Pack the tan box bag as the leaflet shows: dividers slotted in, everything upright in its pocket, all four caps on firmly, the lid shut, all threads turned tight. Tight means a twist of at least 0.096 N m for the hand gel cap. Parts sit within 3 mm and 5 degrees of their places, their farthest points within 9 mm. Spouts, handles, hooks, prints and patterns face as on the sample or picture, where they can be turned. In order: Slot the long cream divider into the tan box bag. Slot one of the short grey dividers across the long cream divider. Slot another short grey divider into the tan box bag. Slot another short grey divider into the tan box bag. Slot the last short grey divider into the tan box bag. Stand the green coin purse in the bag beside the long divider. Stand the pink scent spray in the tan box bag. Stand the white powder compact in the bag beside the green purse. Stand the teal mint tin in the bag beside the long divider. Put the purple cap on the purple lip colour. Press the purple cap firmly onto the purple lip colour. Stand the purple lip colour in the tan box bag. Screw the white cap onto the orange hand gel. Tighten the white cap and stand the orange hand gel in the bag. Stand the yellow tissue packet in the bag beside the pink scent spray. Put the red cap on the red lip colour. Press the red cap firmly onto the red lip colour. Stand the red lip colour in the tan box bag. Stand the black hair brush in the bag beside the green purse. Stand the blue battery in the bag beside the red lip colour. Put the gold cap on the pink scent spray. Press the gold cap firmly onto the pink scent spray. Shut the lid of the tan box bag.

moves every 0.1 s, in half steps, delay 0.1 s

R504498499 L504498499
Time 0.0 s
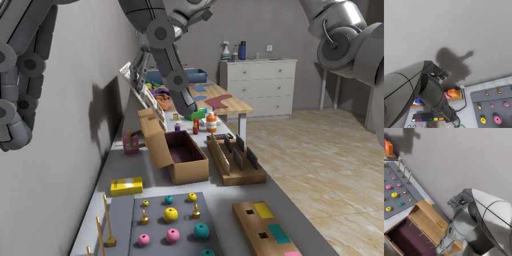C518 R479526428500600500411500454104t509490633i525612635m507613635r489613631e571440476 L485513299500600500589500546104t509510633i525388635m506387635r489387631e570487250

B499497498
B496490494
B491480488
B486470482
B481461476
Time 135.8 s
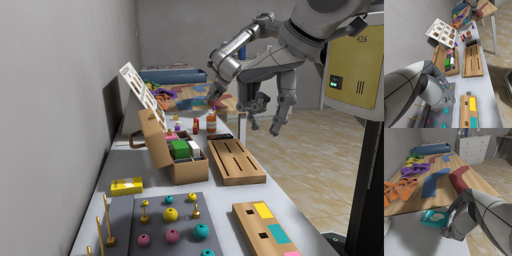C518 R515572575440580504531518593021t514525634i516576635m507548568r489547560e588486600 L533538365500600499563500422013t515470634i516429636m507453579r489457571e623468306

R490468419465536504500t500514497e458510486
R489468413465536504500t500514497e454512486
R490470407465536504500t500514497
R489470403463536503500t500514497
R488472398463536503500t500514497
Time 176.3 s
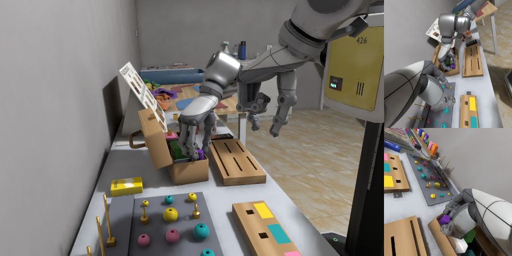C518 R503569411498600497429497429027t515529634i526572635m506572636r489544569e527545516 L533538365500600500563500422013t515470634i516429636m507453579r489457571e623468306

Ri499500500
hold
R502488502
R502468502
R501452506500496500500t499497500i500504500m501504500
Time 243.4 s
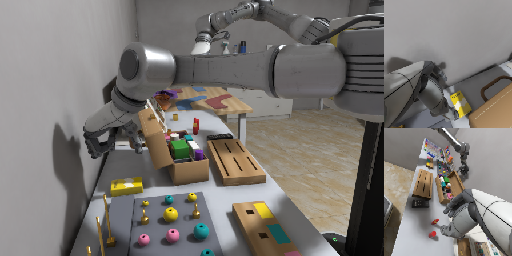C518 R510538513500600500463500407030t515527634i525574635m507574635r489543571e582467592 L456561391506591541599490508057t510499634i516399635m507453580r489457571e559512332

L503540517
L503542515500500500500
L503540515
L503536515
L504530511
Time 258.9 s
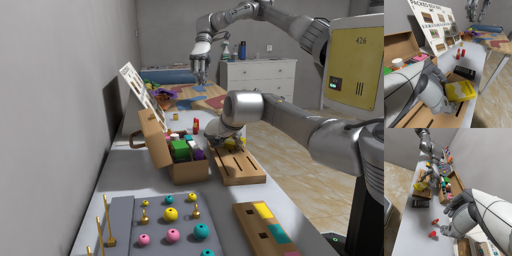C518 R510538513500600500463500407030t515527634i525574635m507574635r489543571e582467592 L526578446535581547582497443030t513482634i516419636m507453580r489457572e570539328

Lt499500499i500504499m500500499r500500499
Lt500494499i501508498m500500497r500500497
Lt500490498i501510498m500500496
Lt500490499i501508499r500500497
L502496498t501488499i501510499m500500497r500500497
L502486498t500488499i501511499m500500497r500500497
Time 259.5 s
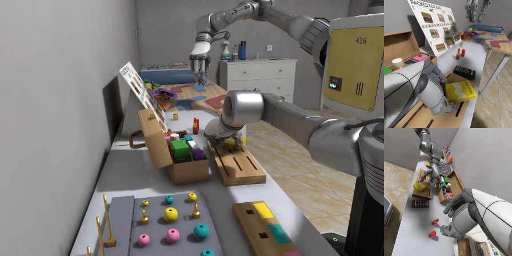C518 R510538513500600500463500407030t515527634i525574635m507574635r489543571e582467592 L526578446535581547582497443028t513481634i517422635m507453576r489457568e570539328

L502474498t500488499i501512498m500500497r500500497
L502468498t500489499m500500497r500500497
L502472498t500489498m500500497r500499497
L504482501t500489498m500500497r500499497
Lt500489498m500500497
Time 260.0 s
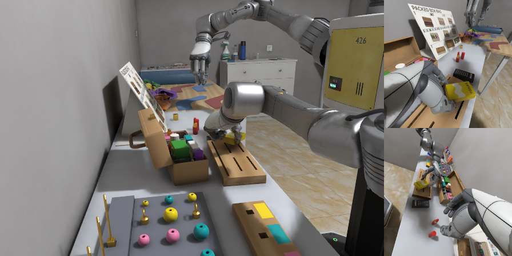C518 R510538513500600500463500407030t515527634i525574635m507574635r489543571e582467592 L526572446535581547582497443025t514480634i516423635m507453571r489456563e569535327

Lt500490498m500499497r500499498
Lt500490498
Lt500490499r500499499
Lt500490499m500499499r500499499
L502496498t500490499
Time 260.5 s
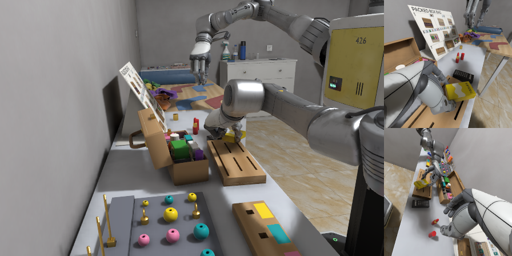C518 R510538513500600500463500407030t515527634i525574635m507574635r489543571e582467592 L526572446535581547582497443026t514479634i516423635m507452568r489454561e569535328

L500482500497502508500t500490498
L496466501493504517500t500490498
L489454506489506528500t500490498
L484452509485510536500t500490498
L479452513484512542500t499490498
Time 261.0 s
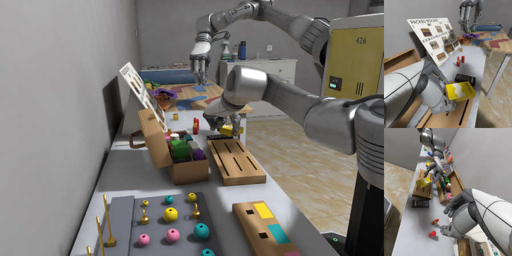C518 R510538513500600500463500407030t515527634i525574635m507574635r489543571e582467592 L523564447521590539579508439026t514479634i516423635m507451567r489454560e566531329

L473454513482512543500t499490499
L469458515480512543500t499490499e469468523
L467462514478514541500t499490499
L467466516478514541500t499489498
L465470516476514540500t499489498
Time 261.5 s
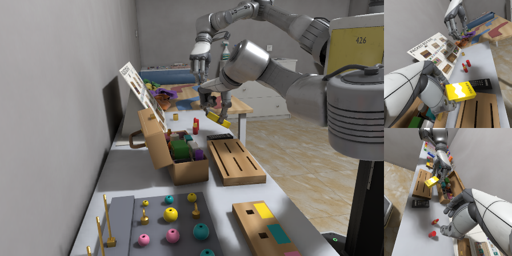C518 R510538513500600500463500407030t515527634i525574635m507574635r489543571e582467591 L513554450489597521565523427026t514480634i516423635m507451567r489454560e558523336

L465474516476514540500t499490498
L465476516475512538500t499490498
L465482516475512538500t499490498
L465484516473512538500t499490498
L467490514471512537500t499490498
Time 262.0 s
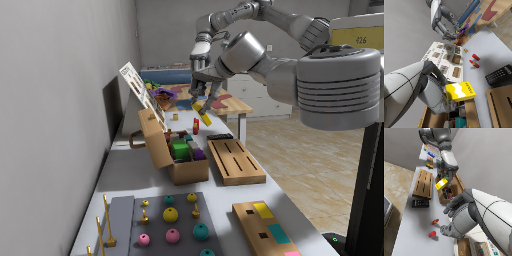C518 R510538513500600500463500407030t515527634i525574635m507574635r489543571e582467591 L502549454457590502547524415026t514479634i516423635m507451567r489454560e551517345

L467496514471512537500t499490498
L471502515471512535500t499490499e479484537
L474506511470510533500t499490499
L480514509472508530500t499490499
L487520506477506526500t499489498
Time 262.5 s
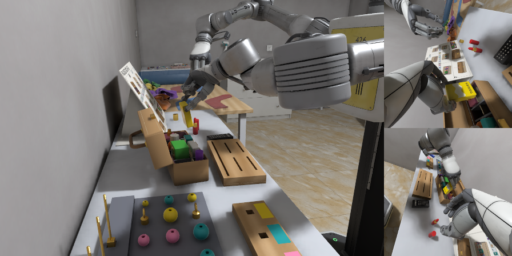C518 R510538513500600500463500407030t515527634i525574635m507574635r489543571e582467591 L493549457433573486533513406026t514480634i516424635m507451567r489454560e546513352

L493522503482504519500t499489498
L496522501487502514500t499489498
L500516500t499490498
L502506498498500502500t499490498
L502498498t499490498
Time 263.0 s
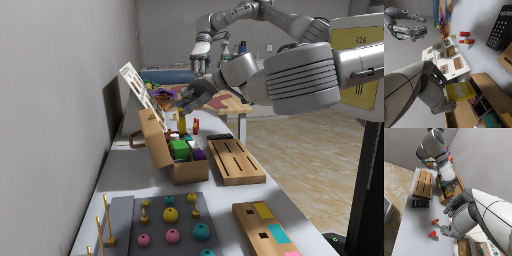C518 R509538513500600500463500407030t515527634i525574635m507574635r489543571e582467591 L491554458424562480529505405026t514479634i516423635m507451567r489454560e545516357

Lt499490498
Lt499490498
Lt499490499
Lt499490499
L504502501502502502500t499490499
L508508503501502504500t499489498
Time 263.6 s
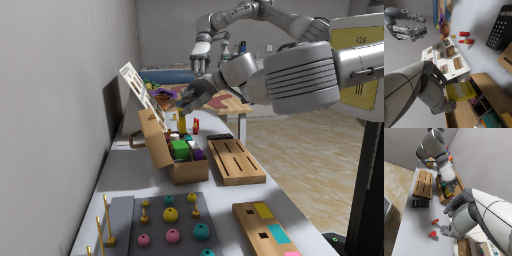C518 R510538513500600500463500407030t515527634i525574635m507574635r489543571e582467591 L491554458424562480529505405026t514480634i516424635m507451567r489454560e544516357

L506516503501502504500t499489498
L504522501t498489498
L502528500t498490498
L502532500t498490498
L502536498t498490498
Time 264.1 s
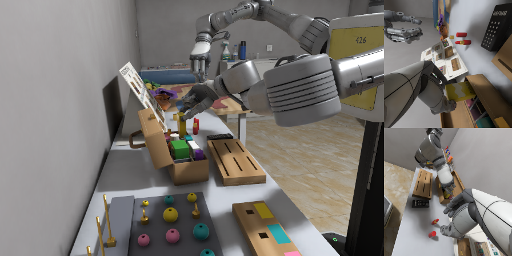C518 R510538513500600500463500407030t515527634i525574635m507574635r489543571e582467591 L491559459422560481528506404026t514480634i516424635m507451567r489454560e545523357

L503538496t498490498e503522505
L502534498t498490498e504520503
L502528498t498490498
L502520498t498490498
L502512498t498490499
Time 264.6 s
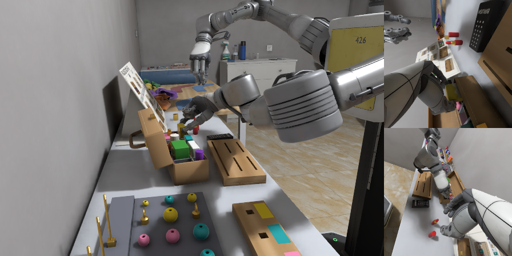C518 R509538513500600500463500407030t515527634i525574635m507574635r489543571e582467591 L491568459422560481528506404026t514480634i516424635m507451567r489454560e546528357

L502506498t498490499
Lt498490499
Lt498489498
Lt498489498
Lt498489498
Lt498490498
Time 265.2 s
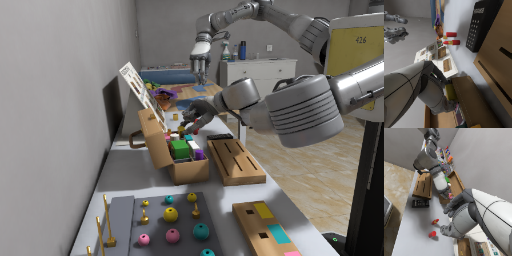C518 R510538513500600500463500407030t515527634i525574635m507574635r489543571e582467591 L491570458422560481528506404026t514480634i516423635m507451567r489454560e547530357

Lt499492499i501508499
Lt499497500i500503500
Lt500501500i500499500
hold
Lt500501500
Li500499500
Lt500502500i500498500
Lt499506500i500492500m500501504r500501503
Lt499506500i500491500m500502507r500502506
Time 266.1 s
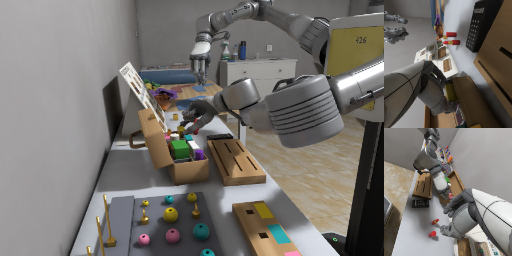C518 R510538513500600500463500407030t515527634i525574635m507574635r489543571e582467591 L491570458422560481528506404032t513483634i516420636m507451567r489454560e547530357

Lt499503500i500494500m500502508r500503507
Lt500499500m500501508r500501506
Lr500500505
hold
Lm500499502r500500502
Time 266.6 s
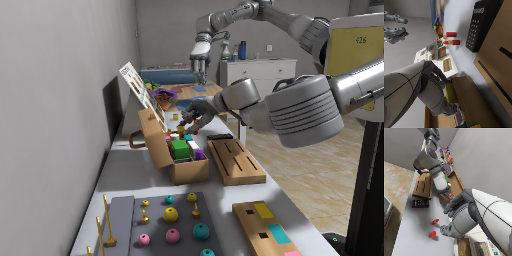C518 R510538513500600500463500407030t515527634i525574635m507574635r489543571e582467591 L491570458422560481528506404037t513486634i516412636m507453579r489456570e547530357

hold
hold
R502484498500492500500t500499500m500501500 L502478498
R500474498500482500500 L503456496
R498478500500472502500 L506440489503498492500
R496492499500464500500 L511436474509494483500
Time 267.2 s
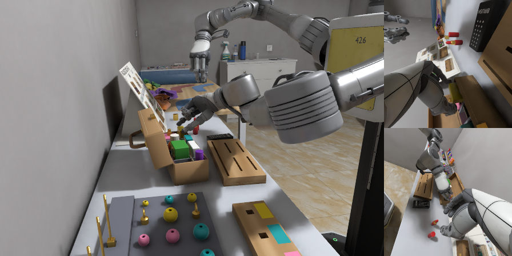C518 R509535513500600500472500404031t515527634i525574635m507574635r489543571e580466591 L491564458423560481528506404037t513486634i516412636m507453580r489456571e546524356

R492510499502456500500 L522434445515492472500e517434442
R490524498502454500500e445494470 L531434416521488465500e536424415
R488538498500454500500e439500467 L539438397521486461500
R488546500500454500500e437508466 L544444392519486461500
R489556502500454500500e435518466 L546450390517488462500
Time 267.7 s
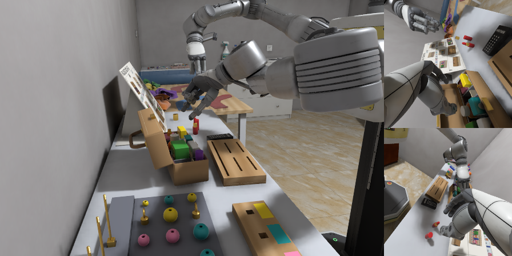C518 R506541513500600500511500401031t515527634i525574635m507575635r489543571e568466584 L499549440444582486539511409037t513486634i516412636m507453580r489456571e557506335

R487562502502454500500e435522466 L544454390517488464500
R489568502502456500500e433528464 L545460388515486464500
R492570501502456500500e437532464 L545462384512486466500
R494566501500462500500e443532465 L547466385512486466500
R496560499500468500500 L547470385512486468500
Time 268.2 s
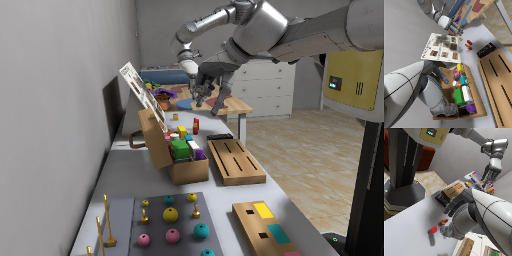C518 R503558514500600500550500413031t515527634i525574635m507575635r489543571e552473576 L512539411473596494552509415037t513486634i516412636m507453580r489456571e583488313

R498550500502476502500 L547474385510488467500
R500538500502484502500 L548476383508488469500
R500520502 L547482385506490477500
L547488387503494484500
L545498396500498490500
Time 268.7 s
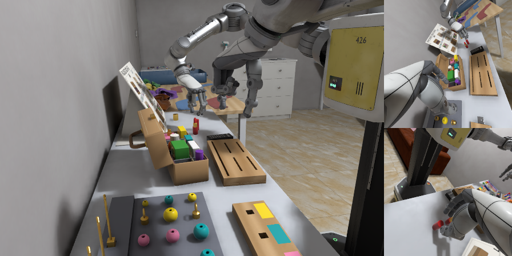C518 R502569514500600500563500422031t515527634i525574635m507575635r489543571e547478573 L524534385495600500562503421037t513486634i516412636m507453580r489456571e606480305

L540508412
L528520438
L515526462
L507518483
R502498500
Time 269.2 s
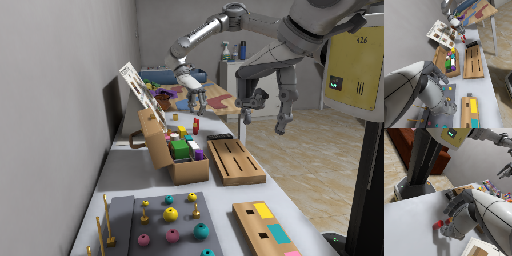C518 R502568514499600501562501422031t515527634i525574635m507575635r489543571e547478573 L532538365500600500562501422037t513486634i516412636m507453580r489456571e623479302

hold
L502498500
hold
hold
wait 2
R502500502 L502498502
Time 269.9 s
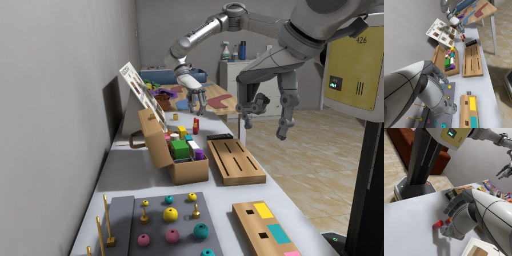C518 R502568514499600501562501422031t515527634i525574635m507575635r489543571e548477573 L532538364500600500562500422037t513486634i516412636m507453580r489456571e623479302

hold
hold
hold
R504516501
R504534501498500498500
R502542500e482522489
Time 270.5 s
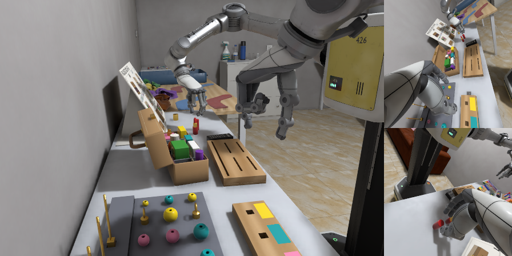C518 R502571514500600500562501422031t515527634i525574635m507575635r489543571e547480572 L532538365500600500562500422037t513486634i516412636m507453580r489456571e623479302

R502536500e486514489
R502520500
hold
hold
Rt500502500i500498500m499498500
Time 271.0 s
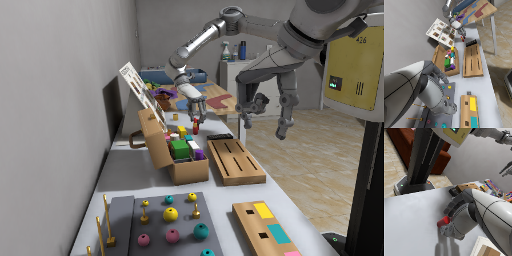C518 R502577514501600500562499422031t515527634i525574635m507575635r489543571e545481571 L532538365500600500562500422037t513486634i516412636m507453580r489456571e623479302

Rt501505500i500495500m499494500
Rt501508500i500492500m500491500
Rt502510500i500493500
Rt501504500i500495500m500495500
Rt500499500i500499500m500499500
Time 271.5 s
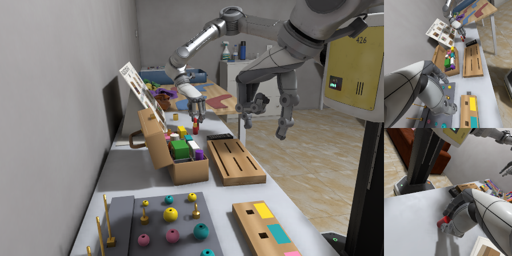C518 R502577514501600500562500422016t516535635i525566636m507567636r489543571e545481571 L532538365500600500562500422037t513486634i516412636m507453580r489456571e623479302

Rt500505498i500497499m500496498r500500499
Rt501512496i499495498m500494497r500500497
Rt501516495i499493498m499493497
Rt501514495r500500497
Rt501514496i499492498m499493497r500500497
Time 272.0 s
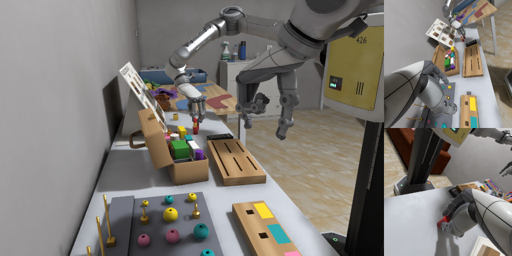C518 R502577514501600500562500422013t516536634i526565635m507565635r489543568e545481571 L532538365500600500562500422037t513486634i516412636m507453580r489456571e623479302

R502486500t501513496m500492497r500500497
R502474500t501513496i498492497r500500497
R502468500t501513496r500501497
R502472500t501513496m500493497r500501497
R502482502t500511497i499494498m500494498r500501497
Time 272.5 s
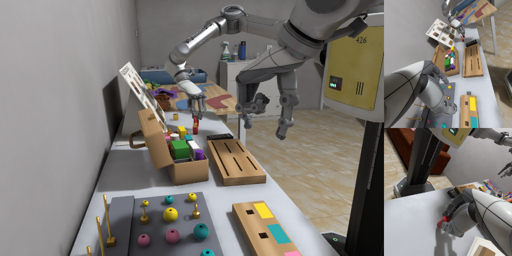C518 R502573514500600500562500422012t516536634i525564635m506565635r489544564e546480572 L532538365500600500562500422037t513486634i516412636m507453580r489456571e623479302

Rt500509498i499495498m500495498r500501498
R502498500t500509498
Rt500510497r500502499
Rt500510497
Rt500510497
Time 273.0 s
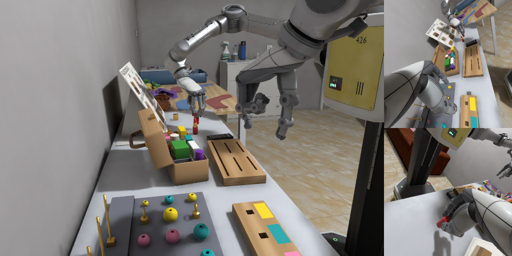C518 R502571514501600500562500422013t516535634i525564635m507565635r489546561e547479572 L532538365500600500562500422037t513486634i516412636m507453580r489456571e623479302

R502494500t500510497
R502478498500498500500t500510497
R501458494500496500500t500510497e501484494
R500440480500492500500t500510497e497474485
R500432465500488500500t500510497e490472476
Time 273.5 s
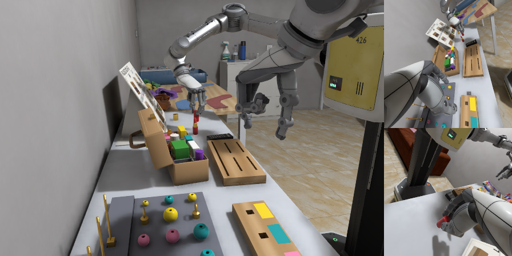C518 R502565513501600500564500423013t516535634i525564635m507565635r489547560e547476572 L532538365500600500562500422037t513486634i516412636m507453580r489456571e623479302

R499444451500484500500t499510497
R497466449500482500500t499510497i500496499
R495490459500486500500t499511497i500495499
R499508473498490500500t499511497
R502510488498494500500t499511497
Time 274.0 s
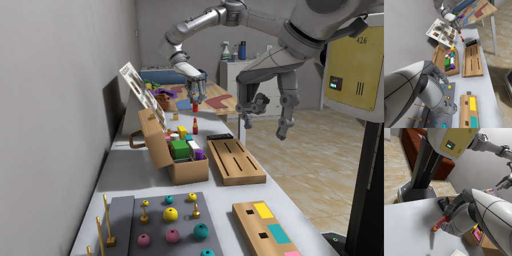C518 R501556502500600500573500432013t516535634i526565635m507565635r489547560e543473565 L532538364500600500562500422037t513486634i516412636m507453580r489456571e623479302

Rt499511497 L504498503
Rt499511497
Rt499511497
Rt499512496i498494498m500494497
Rt499512496
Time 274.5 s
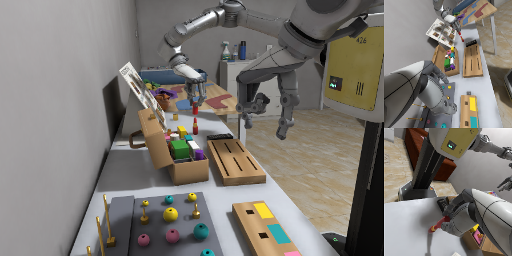C518 R501557501501600499575499434013t516535634i526564635m507565635r489547560e542474564 L532538365500600500562500422037t513486634i516412636m507453580r489456571e623479302

R500500500t499513496
R500506500501500496500t499513496i499493498
R498512500501500494500t499513496
R498522500t499513496e484512485
R502528500t499513496e488512490
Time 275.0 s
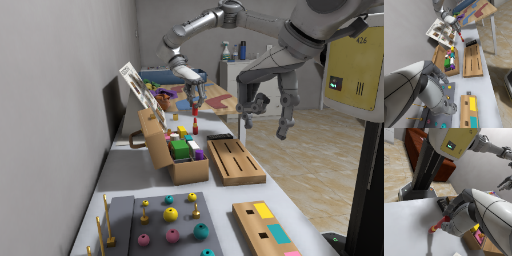C518 R501559501503600500575497434013t516536634i526564635m507565635r489547560e540475562 L532538365500600500562500422037t513486634i516412636m507453580r489456571e623479302

R504530501t499513496e489514492
R504528503t499513496e487516492
R502524502t499513496
R502520502t499513496
R502520500t499513496
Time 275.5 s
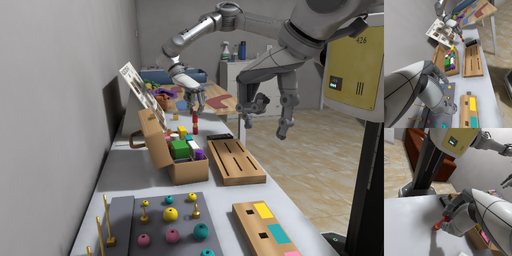C518 R501567501504600500575497434013t516536634i526564635m507565635r489547560e538478562 L532538365500600500562500422037t513486634i516412636m507453580r489456571e623479302

R502518500t499510497i499495498m500495498
R502510500t500503499i500498499m500498499
Rt500499500i500501500m500501500
hold
Ri500501500m500501500
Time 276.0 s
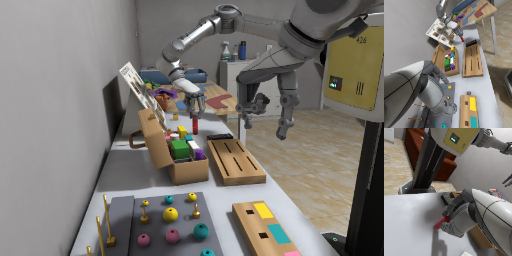C518 R501570501503600500575497434015t516534634i526565635m507566635r489547560e538480562 L532538365500600500562500422037t513486634i516412636m507453580r489456571e623479302

Rt500499500i500501500m500501500
Rt500497500i500503500m500503500
Rt499496500i500504500m500505500
Ri500504500m500504500r500499502
Rt500499500i500503500r500498505
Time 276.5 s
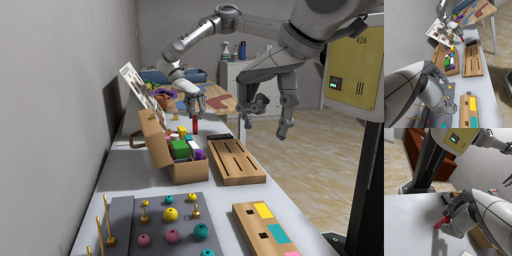C518 R501570501503600500575497434023t515530634i526569635m507570635r489547560e538480562 L532538365500600500562500422037t513486634i516412636m507453580r489456571e623479302

Rr500497507
R502490500500500502500r500498507
R502480500501500504500r500499505
R504476503501500504500r500500503
R504480503501500504500r500500502
